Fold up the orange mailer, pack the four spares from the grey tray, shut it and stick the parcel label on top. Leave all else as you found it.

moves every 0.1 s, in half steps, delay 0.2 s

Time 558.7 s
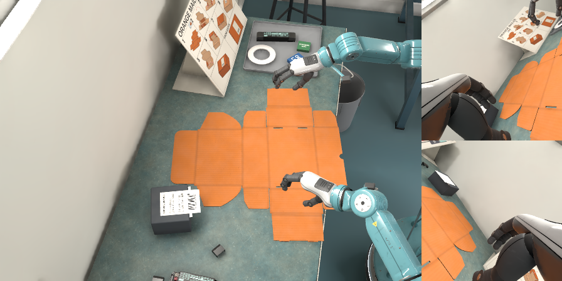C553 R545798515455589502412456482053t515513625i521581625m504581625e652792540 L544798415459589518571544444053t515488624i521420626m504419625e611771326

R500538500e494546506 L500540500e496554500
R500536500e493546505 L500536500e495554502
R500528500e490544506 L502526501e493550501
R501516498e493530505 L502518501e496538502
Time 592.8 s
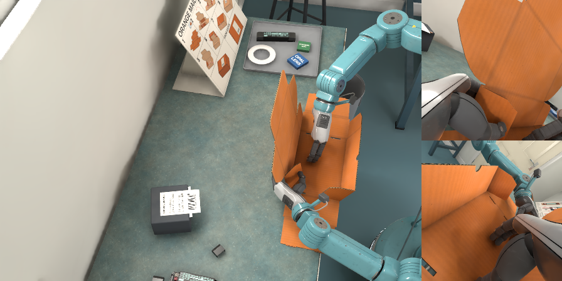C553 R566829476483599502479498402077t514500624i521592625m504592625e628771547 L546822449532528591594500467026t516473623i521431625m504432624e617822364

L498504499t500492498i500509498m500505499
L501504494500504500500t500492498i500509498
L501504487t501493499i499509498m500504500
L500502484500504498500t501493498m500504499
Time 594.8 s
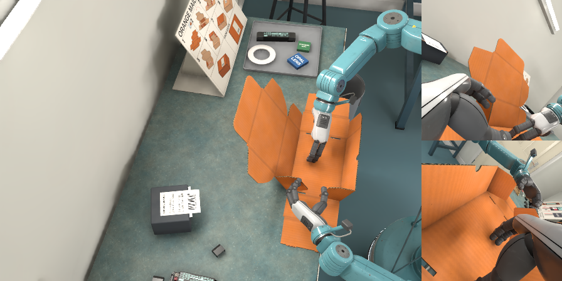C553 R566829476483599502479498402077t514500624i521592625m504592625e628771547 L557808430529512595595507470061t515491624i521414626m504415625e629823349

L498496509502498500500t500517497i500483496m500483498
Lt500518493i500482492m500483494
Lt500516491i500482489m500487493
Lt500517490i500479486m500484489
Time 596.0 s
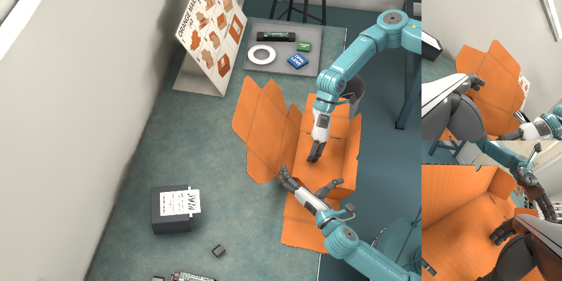C553 R566829476483599502479498402077t514500624i521592625m504592625e628771547 L558805439526507596597499474096t515535608i521372609m504371609e630825353

L526502496499500496500
L527502494
L525506494500500502500
L525510494501500506500m499501501
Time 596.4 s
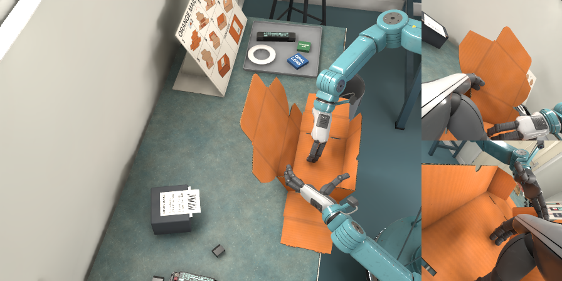C553 R566829476483599502479498402077t514500624i521592625m504592625e628771547 L563806441525507596596489475096t515535608i521372609m505370609e630825351

L518516496504502516500
L508520498505500523500
L500518500505500521500m498501500
L498514500506500515500t500498502i500502502m499503502
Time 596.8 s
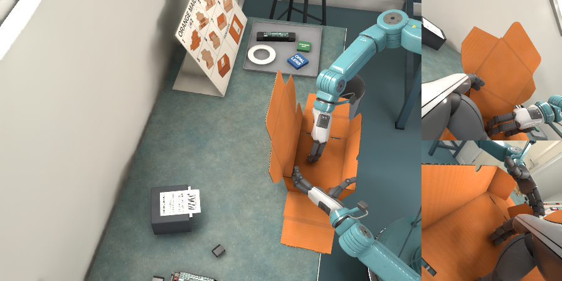C553 R566829476483599502479498402077t514500624i521592625m504592625e628771547 L567808439525507596597498475096t515535608i521372609m505371610e636825349

L497510503502500510500t500497503i500502501m500502501
Lt498489507i500508504m500505502
L497506503500500500500t497479511i499514507m500508503
L495506503t497476511i499515507m500509503
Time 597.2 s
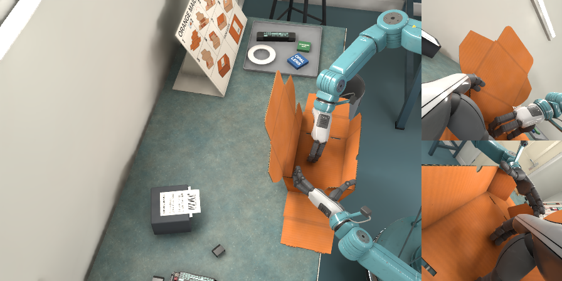C553 R566829476483599502479498402077t514500624i521593625m504592625e628771547 L568809439524508597596509475096t519533610i521374610m504373611e639827351

L495506503t497481508i500511505m500507503
L495506503t497486505i500508503m499505503
L495506503t497490503i500506503m499504503
L493506506t498491502i500506503m499505503
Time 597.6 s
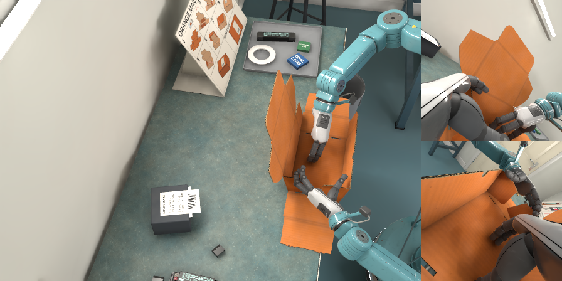C553 R566829476483599502479498402077t514500624i521593625m504592625e628771547 L567810439524508597596509475096t519507623i520391618m505382614e639827351

L493506506t498490500i500507503m499507504
L495506503t499489500i500510504m499510505
L495506503t499486500i500514506m499517508
L495508503500502500500t500478500i500522505m499523506
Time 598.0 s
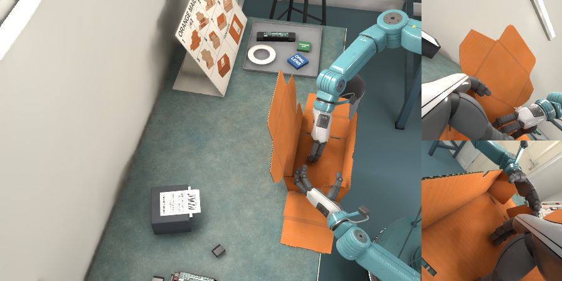C553 R566829476483599502479498402077t514500624i521593625m504592625e628771547 L566810440524508597596509475085t517494625i520399622m506388618e638827352

L495508505t500482499i500519502m499519503
L493506506t500486497i500515499m499515500
L493506506500500500500t499493496i500509497m499511499
L495508503t499502499i500501499m499505500
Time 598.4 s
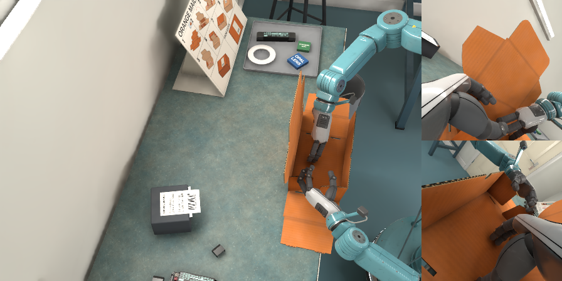C553 R566829476483599502479498402077t514500624i521593625m504592625e628771547 L566811440525508597596510475041t517473625i520422627m505411625e638827353

L495508503502500500500t499508501i500496500m499501500
L495508505500500502500t498510502i501497501m499503501
L495510505500502502500t497514501i501495500m499502500
L495512505500502502500t497513501
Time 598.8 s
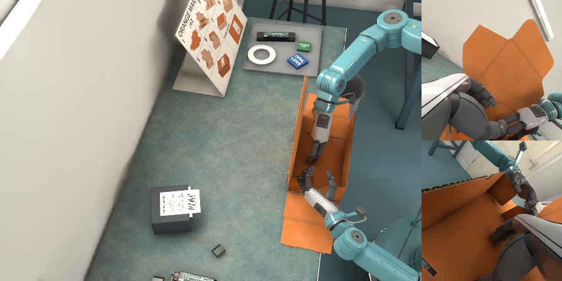C553 R566829476483599502479498402077t514500624i521593625m504592625e628771547 L565811441524507597596512475036t518473624i520424625m505418625e638828354

L497518505t496512500m499501500
L499524506t494510500
L501524506t492509499
Lt491508499
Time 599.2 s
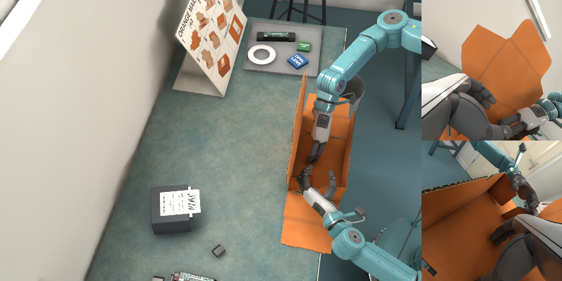C553 R566829476483599502479498402077t514500624i521593625m504592625e628771547 L564811441525507597596514474047t520483625i521421625m505420625e637828355

L499522502t489508499
Lt488507499m498499501
Lt487507499
Lt487506498m498498500
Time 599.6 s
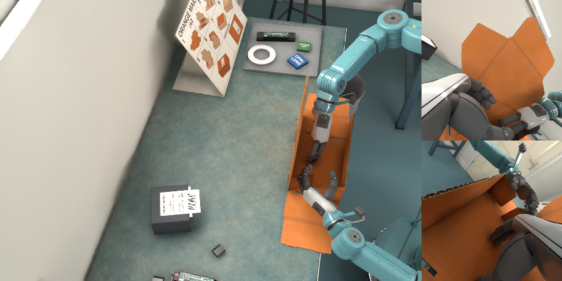C553 R566829476483599502479498402077t513500624i520593625m504592625e628771547 L564812441525508597596514474050t520486625i521420625m505421625e637828355

Lt486506498m497498500
R505504505t502501500 Lt486506498
R513464501i501500500m500501500 Lt486506498
R522422499491504496500t502504500i501494500m500495500 Lt486505499
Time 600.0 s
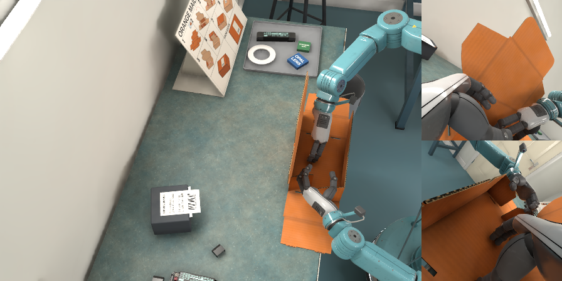C553 R566829477483599502479499402077t513501624i520593625m504592625e628771547 L564811441525508596596513474051t518487624i521420625m505421626e636828355

R530404503486510493500t500505500 Lt486505499
R536420512476520485500t500505500i500494500m500495500e539474536
R538444522468528479500t500505500i500495500m500495500e553486543
R541460527463532474500t500505500i500496500m500498500 Lt488505498m497498499
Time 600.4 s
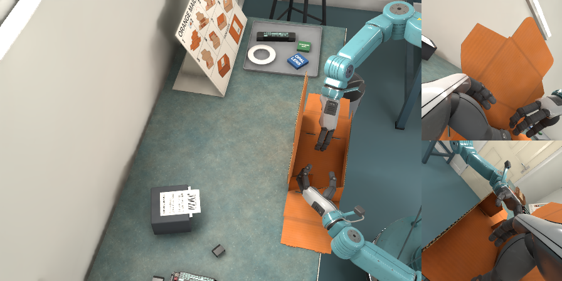C553 R572813477487599496474493404068t515505624i521588625m504588625e632766552 L564811441525509596596514474051t515487625i521420625m505421626e636828355

R542466529463534474500t501518499i499488500m500494499
R544470529463534474500t500503500i500495500m500496500
R546476528463534474500t500504500i500493500m500491500 Lt489506498
R548488530463532474500t500502500i500495500m500489500
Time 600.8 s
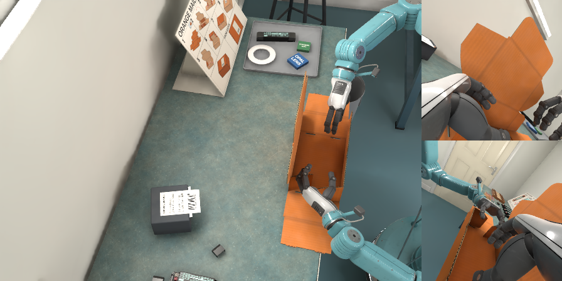C553 R582804482501596472449476417048t515517624i521578625m504582625e645765561 L564811442525509596596514474050t514486625i521420625m504421625e636828354

R550498529463532474500t500503500m500495500 Lm497497501
R552506531463534472500t500503500i500496500m500495500
R554512530463534474500t500504500 Lt490507498
R556516530463534474500i500498500
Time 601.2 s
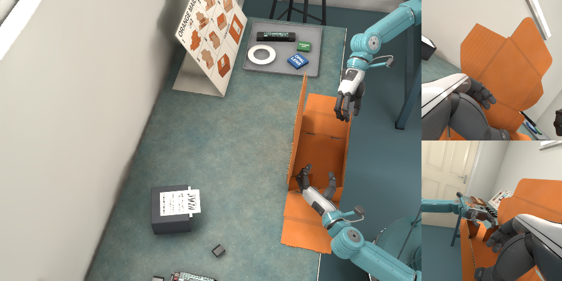C553 R593801487507584446426468441039t515519624i521573625m504573625e663766568 L564811442525509596596514474050t514485624i521420625m504420625e636828355

R556520528463532474500t500503500i500497500 Lm497499500
R540516522473524480500t501511498i500492498m500496499
R517510510487512489500t500502500i500499500m500499500 Lt490508498
Rt499499500i500503500m500501500 Lm497500499
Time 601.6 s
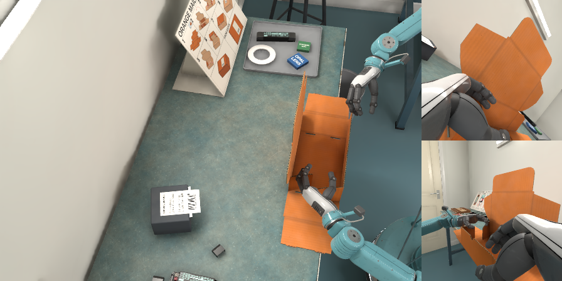C553 R605803493505565424409472470032t515523624i521569625m504570625e683765571 L564811442525509596596514474051t514485624i521420625m504419626e636828355

Rt499496501i500505501e504510499 Lt490508499
Lt497501500i500502500m499501500
R498502500500500500500e506512499 Lt500493500i500506500m500502500
Re506512499 Lt500486498i499509499m500504499
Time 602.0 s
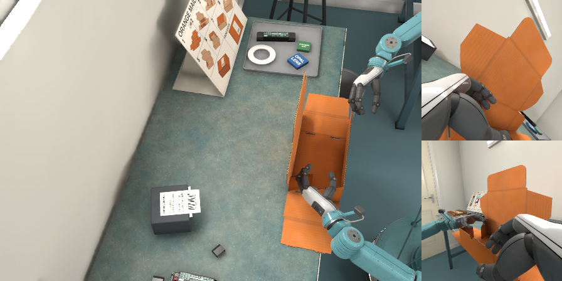C553 R607804493505562422407474473031t515524624i521570625m504570625e687764570 L564811442525509596596514474051t515487624i521420625m504420625e636828355

Lt498492499i500505500m499502500
Re503514497 Lt496500500i500499500m498499500
Lt495505500i500496500
Re505518497 Lt495506500i500496500m498498500
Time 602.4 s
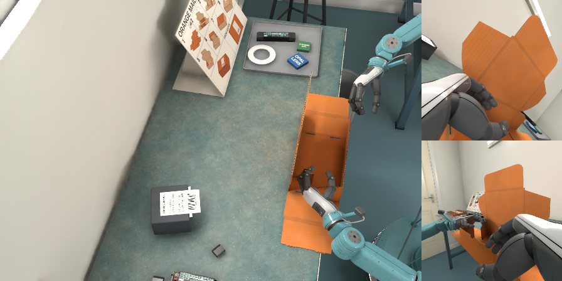C553 R607804493505562422407473473032t515523624i521570625m504570625e688767570 L565812441525508596596514474034t520475623i521428625m506424625e637828355

Re507524496 Lt495506500i500497500
Re507526494 L500518502t495507501m498497501
Re509528494 Li500498500
Re508534492 Lt495506500
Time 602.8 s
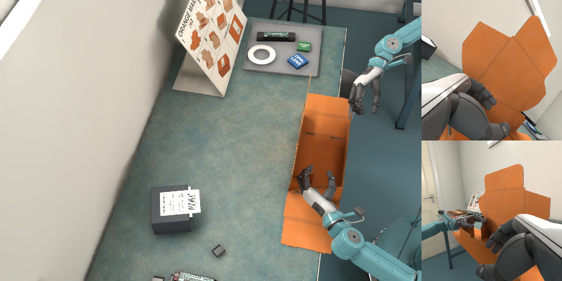C553 R607804493505562422407474473032t515523624i521570625m504570625e689770569 L564812442525508596596514474039t520478624i521423625m506424625e637828355

Re510540489 Lt495505500
Re509546486 Li500499500
Re510554481
Re509560477 Lt494505500
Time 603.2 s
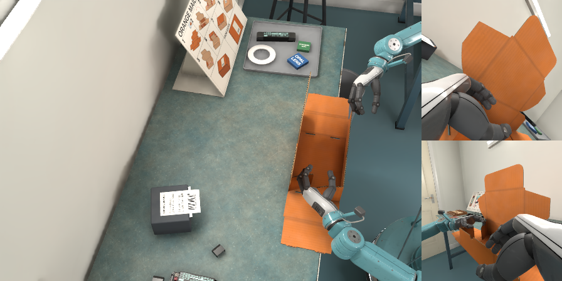C553 R607804493505562422407473473032t515523624i521570625m504570625e691777568 L564812442525508596596514474043t521480624i521422625m506422625e637828355

R500502500498502499500t500503500i500498500m500498500e510564471
R512516506488512491500t500505500i500495500m500496500e537558465
R526536513473526480500m500496500e569540461
R528554516465532475500i500499500m501500500
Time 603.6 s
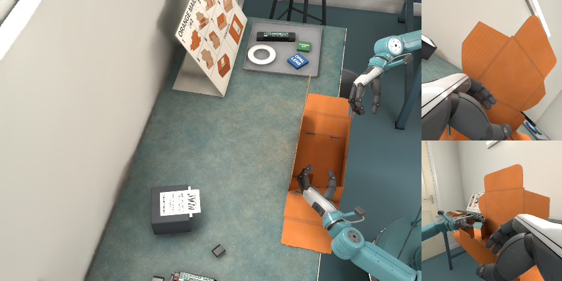C553 R607804493504561421407474476030t515525624i521569625m504569625e693790563 L564812442525508596596514474044t521481624i521421625m506422625e637828355

R522562513463534474500t501510497i500495498m500497499
R516568509463534474500t500501500i500499500m500500501
R514566507465532475500t500505499i500496500m500498500
R509544504480522484500t501509498i500493499m500496499
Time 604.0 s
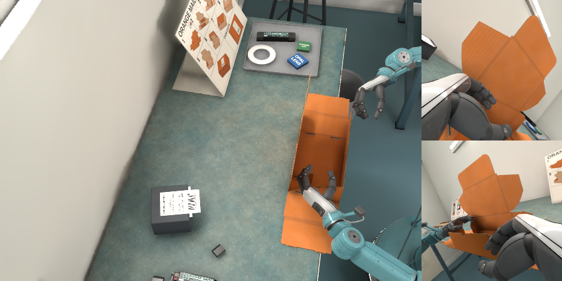C553 R612814496493539408401489503017t516533623i521564624m504566625e708798553 L564812442525508596596514474044t521481624i521421625m506422625e637828355

R502518501492508494500t500497501i500501501m500499500
Ri500504501
hold
hold
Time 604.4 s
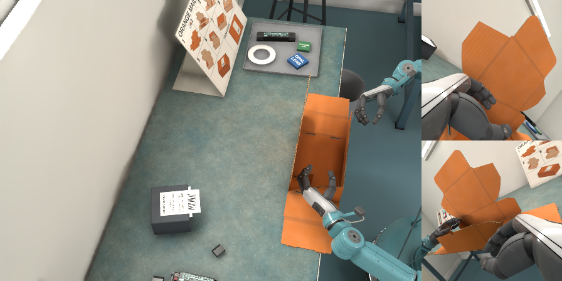C553 R613821497484527405401500517014t516534623i521562625m504564625e716803545 L565812442525508596596514474044t521481624i521421625m506422625e637828355

hold
hold
R496500499
hold
hold
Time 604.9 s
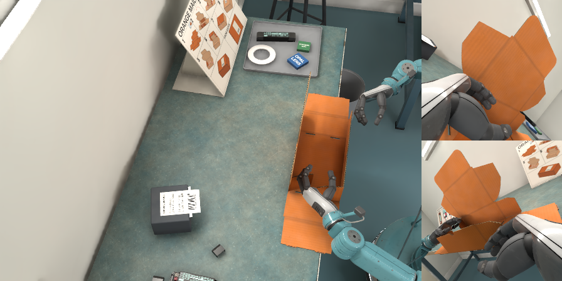C553 R613821497484528405401500517021t515529625i521565626m504565625e716803546 L565812442525508596596514474044t521481624i521421625m506422625e637828355

hold
R491504496500510500500
R482504492500520500500
R479504490500524498500
